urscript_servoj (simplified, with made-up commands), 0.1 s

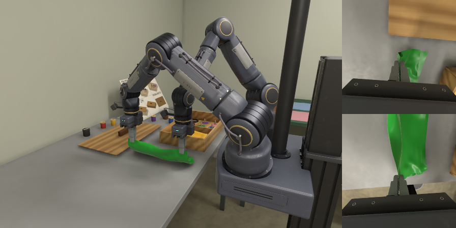R joints -44 50 3 108 -26 41 69, 321 81 86, 0 0 -100, 0 -100 0, 2. L joints -13 56 2 75 -25 57 29, 564 81 87, 0 0 -100, 0 -100 0, 2. Torso joints 530. Base. Camera -12 876 510, 42 -86 -30, -90 -44 1
right: servoj([-0.7736, 0.8701, 0.0565, 1.8775, -0.4486, 0.7081, 1.2054])
right: rq_move(250)
left: servoj([-0.2207, 0.9748, 0.0369, 1.3034, -0.4427, 0.9987, 0.5088])
left: rq_move(250)
set_torso([0.530])
set_base([0.000, 0.000, 0.0000])

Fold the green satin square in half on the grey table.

right: servoj([-0.7971, 0.9432, 0.0476, 1.8362, -0.4519, 0.6765, 1.2294])
right: rq_move(248)
left: servoj([-0.1844, 0.9877, 0.0262, 1.3270, -0.4525, 0.9507, 0.4868])
left: rq_move(248)
set_base([0.000, 0.000, 0.0001])
